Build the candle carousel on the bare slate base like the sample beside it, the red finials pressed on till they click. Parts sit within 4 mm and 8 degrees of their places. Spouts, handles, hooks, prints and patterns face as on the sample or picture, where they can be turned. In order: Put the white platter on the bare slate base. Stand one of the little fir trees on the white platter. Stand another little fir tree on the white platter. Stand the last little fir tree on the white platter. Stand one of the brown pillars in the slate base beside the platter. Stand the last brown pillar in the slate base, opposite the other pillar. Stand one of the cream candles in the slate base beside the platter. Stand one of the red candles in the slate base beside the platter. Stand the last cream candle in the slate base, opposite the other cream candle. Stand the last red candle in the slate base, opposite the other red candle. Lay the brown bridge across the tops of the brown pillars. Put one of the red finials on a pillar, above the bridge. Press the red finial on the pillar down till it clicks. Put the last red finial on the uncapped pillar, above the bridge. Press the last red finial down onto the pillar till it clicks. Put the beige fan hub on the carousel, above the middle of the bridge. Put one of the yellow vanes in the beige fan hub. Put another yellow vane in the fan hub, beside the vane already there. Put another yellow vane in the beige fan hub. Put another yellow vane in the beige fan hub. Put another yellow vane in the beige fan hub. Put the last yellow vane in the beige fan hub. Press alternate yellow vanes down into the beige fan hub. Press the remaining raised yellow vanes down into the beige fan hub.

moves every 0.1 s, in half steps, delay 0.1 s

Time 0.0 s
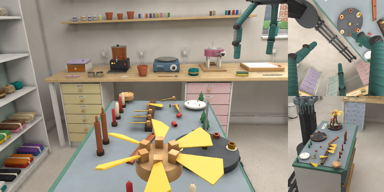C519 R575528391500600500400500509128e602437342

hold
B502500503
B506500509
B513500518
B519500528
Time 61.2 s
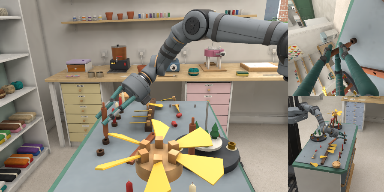C519 R458583422431554452509573568026e540506425

R577488496507486496500
R595484493507482496500e537458508
R606484491506478494500e542458508
R608486490506478494500e540460513
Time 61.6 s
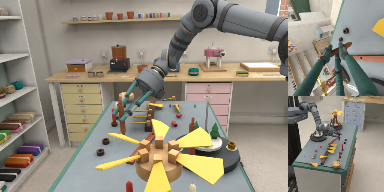C519 R478579421438559447503568573026e549495426

R609488492503478494500e541462515
R611488491501478495500e543470514
R612488492500476496500e541476522
R609490492498476497500
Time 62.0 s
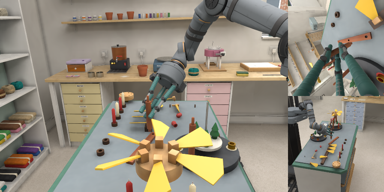C519 R499577419447562442495566575026e556489427

R610492493496478498500
R612494492495480499500
R612494492495480499500
R612496492494478501500
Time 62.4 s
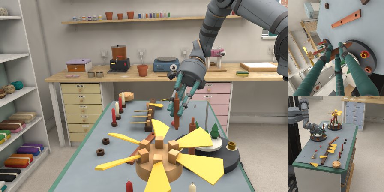C519 R523575417457561433484568572026e566484432

R612498492491480501500
R605496494489482502500
R594496494492484502500
R571500495494488501500
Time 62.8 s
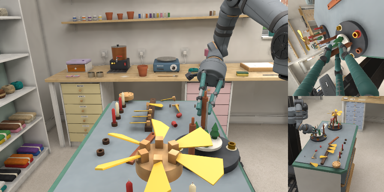C519 R546574416465556425474571565026e576483440

R546504496494490501500
R524514497
R510522501
R503516501
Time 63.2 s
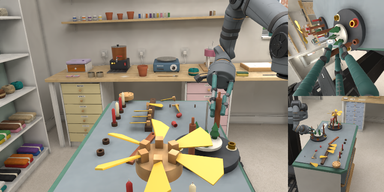C519 R554576415469553421470573561026e582486445

R502506499
hold
R500500500
hold
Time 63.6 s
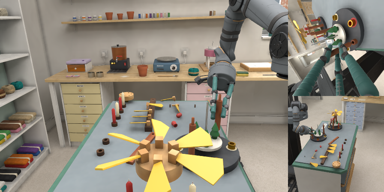C519 R555577415469553421470573561026e582486445

hold
R500504500
R500508500502500499500
R498510501
R498510501502500499500
R500512500
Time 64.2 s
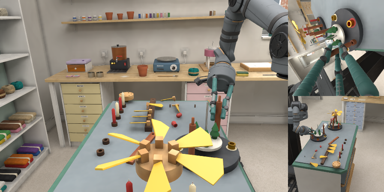C519 R554579415469554422470573562026e581487446

R500512500503500501500
R500514500
R500516500
R500518500
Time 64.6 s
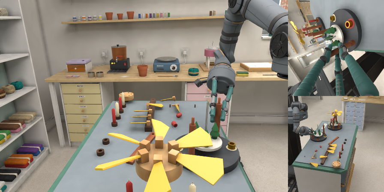C519 R555580415469555422470572563026e581488446

R500520500e500518496
R500518500e500516496
hold
hold
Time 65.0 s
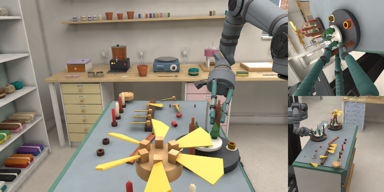C519 R555582415469554422471572562026e581490446

hold
R500506500502498499520
R502500503500500500500
R508486518
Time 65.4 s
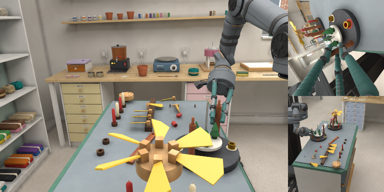C519 R555582415469554422471573562028e581490446

R516472535
R513472541
R503478537500502500500
R487488533500508500500
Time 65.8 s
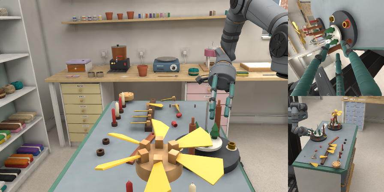C519 R557577423468554422471572563047e584487449

R470496532498514501500
R447504536498522501500
R423510547499530503500
R410512553499534503500
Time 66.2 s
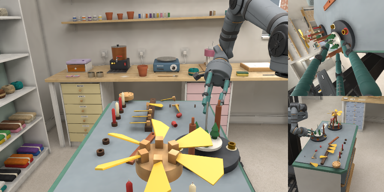C519 R548577430459554427479573565047e583490451

R406512558499536503500
R405510559499536503500
R405510559501538502500
R405512559501538502500
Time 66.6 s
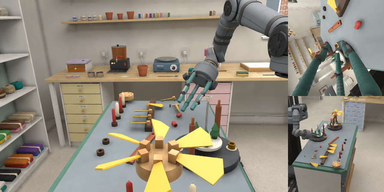C519 R528579443441552438495574567047e578496451

R407512559501538502500e475526485
R406512560499540503500
R406510560499540503500
R406510560501538502500
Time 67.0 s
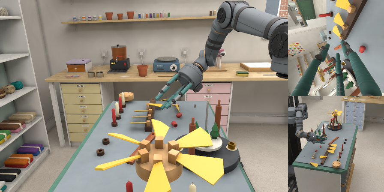C519 R507582455426550456512575565047e572501449

R406512560501538502500
R406514560501540502500
R408514561501540502500
R419516552501536502500
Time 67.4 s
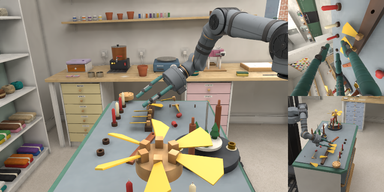C519 R490584466417549474526575560047e565505447

R432516542501530502500e465532476
R446518527501518502500
R459518510502510499500
R480512505502506499500
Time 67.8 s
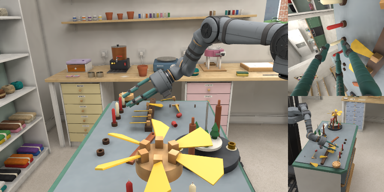C519 R473588475413548491537576554047e557513443

R493504500
hold
hold
hold
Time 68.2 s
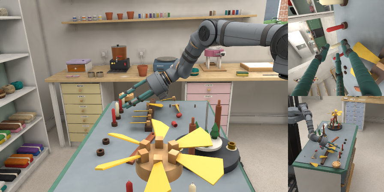C519 R471589475413549493538576554047e556513442

R500500500
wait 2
R487508498500500500491
R476514498
R467518499
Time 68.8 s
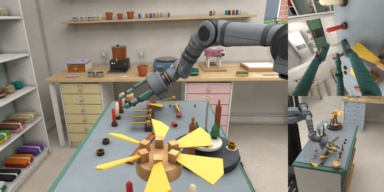C519 R471589475413549493538575554045e556514442

R465518500
R468518498
R475514496
R486508499
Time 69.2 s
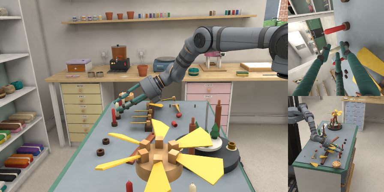C519 R463594475413549492538575554038e551520442

R496502500
hold
hold
R499500498500500500462
hold
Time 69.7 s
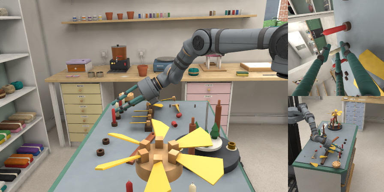C519 R462594475413549493538575554038e551521442

hold
hold
hold
hold
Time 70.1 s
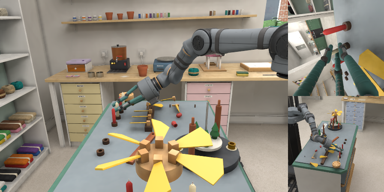C519 R461594475413549493538575554022e551521442

hold
hold
R500490500
R500474500
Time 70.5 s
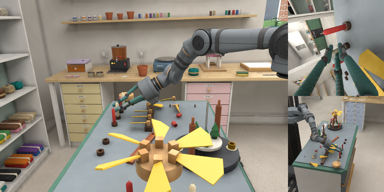C519 R461594475413549493538575554021e551521442

R507466491500496500500
R515466482500490500500
R529470462500482500500
R543468440498472501500
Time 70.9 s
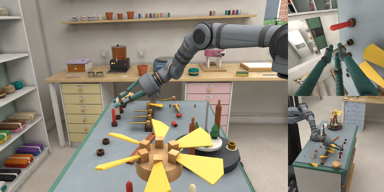C519 R464587472413549489536575556020e552512441

R555470421498464501500
R566478410499458498500e522468501
R570488406499458498500
R570494406498458501500
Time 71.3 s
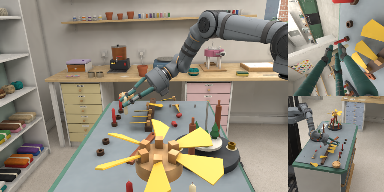C519 R475582457418549471523575562020e556506441

R570496406498458501500
R571496407497458499500
R572496406497458499500
R572498406499458498500
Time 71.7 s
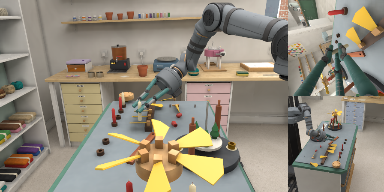C519 R492580434431549446501575566020e559499440

R573498408499458498500
R573498408499458498500
R570498410497460499500e494486482
R567498412497462499500e491492477
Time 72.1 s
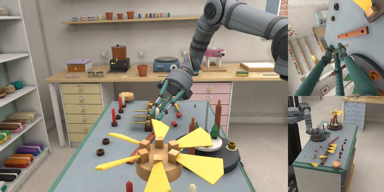C519 R506580417448549431485575564020e560495438

R557498427500466500500
R541500451500476500500
R527510470499484498500
R512520486
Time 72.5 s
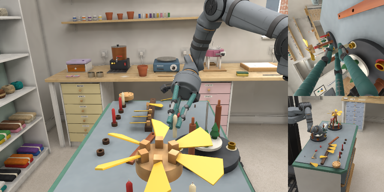C519 R518579402464549420471575559020e558493434

R503522494
hold
hold
hold
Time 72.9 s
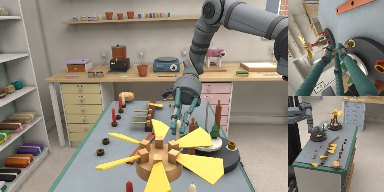C519 R519583400468549419469576558020e557496435

hold
hold
R500502500
R500508500
R500512500
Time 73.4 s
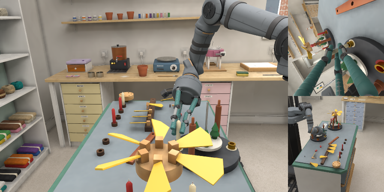C519 R519583400468549419469575558020e557496434

R500512500502500499500
R500510500
R500512500
R500514500503500501500
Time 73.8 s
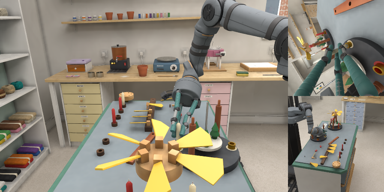C519 R519585400468549419470575558020e557498435

R500514500
R500516500
R500518500
R500516500
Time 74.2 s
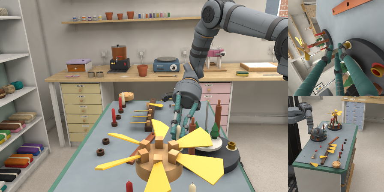C519 R519587400467550420469575559020e557499435

R500512500
hold
hold
R500506500500498500518
R502500503500500500500
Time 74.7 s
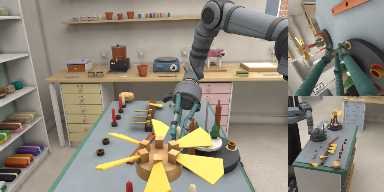C519 R519588400467550420470575559020e556500436

R508490518
R513476534
R514474543500502500500
R507478543500504500500
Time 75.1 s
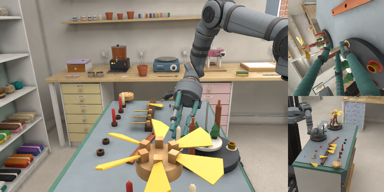C519 R521585405467550420470575559038e559497439

R490488543500510500500
R470494543500518500500
R450500553498530501500
R435502566498540501500
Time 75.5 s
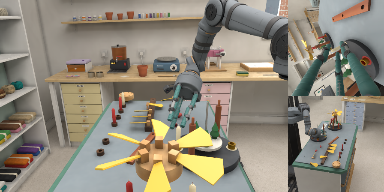C519 R517582415459550423476575562038e562498442

R426502576500544500500
R425502577500546500500
R423504578501548502500e502516487
R423504578501548502500
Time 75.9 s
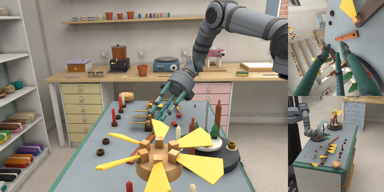C519 R501583431437549440497576565038e562501442

R425504577501548502500
R426506579500548500500
R426508579502548499500
R429510572502546499500
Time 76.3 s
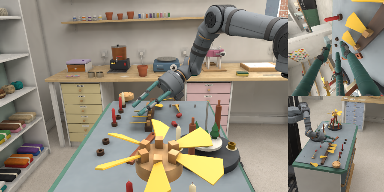C519 R485584447420548464518576562038e559503439

R443514557501538502500
R457516542501528502500
R465516523502516499500
R469516507502508499500
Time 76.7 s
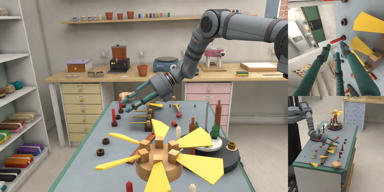C519 R473587459414548484532577556038e555507437

R479510501
hold
R500500500
hold
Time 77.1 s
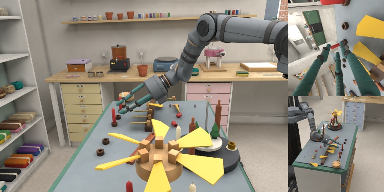C519 R470589459414548486534576556038e553509436

hold
hold
R489506497
R476514495
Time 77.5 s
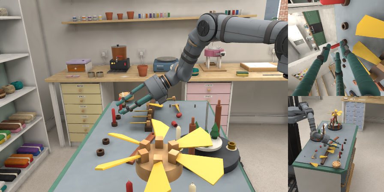C519 R469589459414548486534576556038e553509436

R466520494
R465520495
R469516495
R475514496
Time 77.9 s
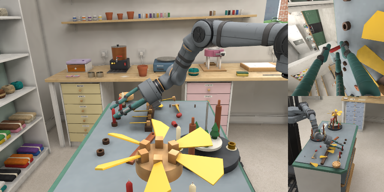C519 R462593457414548486534576556038e549513435

R486508499
hold
hold
hold
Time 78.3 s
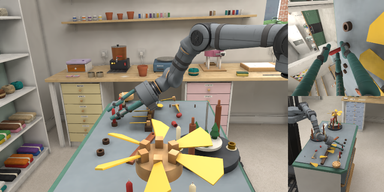C519 R460594457414548486534576556038e547516435

R500500500500500500462
hold
hold
R500500500
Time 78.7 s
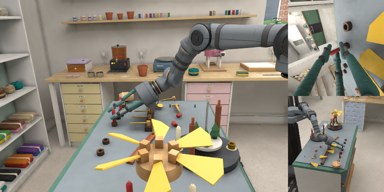C519 R460594457414548486534576556028e547516435

hold
hold
hold
hold
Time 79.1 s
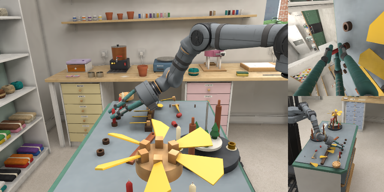C519 R460594457414548486534576556021e547516435

R500498500
R500484500
R503468498
R512466493500496500500
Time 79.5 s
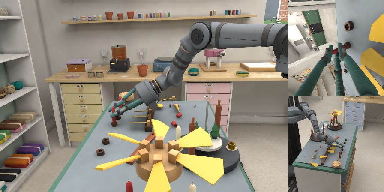C519 R460591457414548487534576556020e548513434

R524472486500492500500
R548472479500488500500
R567466468500480500500
R582458461500476500500
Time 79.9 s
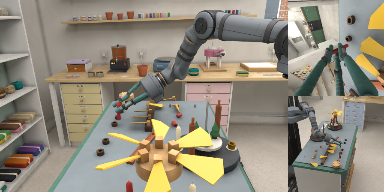C519 R470584452415549480529575559020e553504435

R587456458497474499500
R590460456497474499500
R594464454497472499500e546464508
R596472455498472501500e548472507
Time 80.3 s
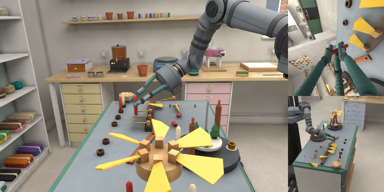C519 R489575443420549465519576563020e563493436

R598482454500472500500e543476519
R600494453497472499500e542482524
R598502454497472499500e540494521
R600514453498472501500
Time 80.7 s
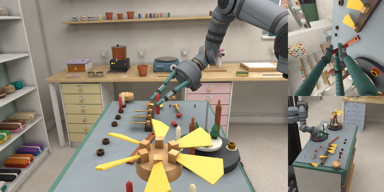C519 R508573435427549453508575565020e570488438

R600522453500472500500
R595524456499474498500
R586524461499476498500
R568520469499482498500
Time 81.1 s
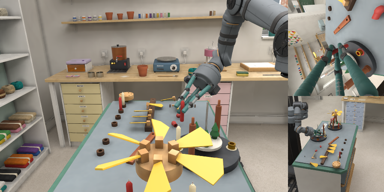C519 R531577424438548439494576565020e581489443

R548518479499486498500
R525522488
R509526495
R502518499
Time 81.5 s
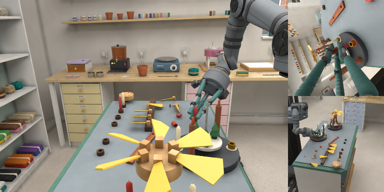C519 R537581421442548435491576564020e583491445

hold
hold
hold
hold
